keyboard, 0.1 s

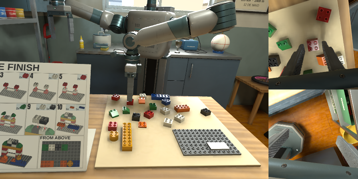R -403 128 992, 0 100 0, -90 0 44, 128. L -1 348 733, 0 100 0, 6 0 100, 47. Base. Camera 399, 2 39 92, 100 -5 0

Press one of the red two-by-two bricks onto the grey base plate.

L> f4
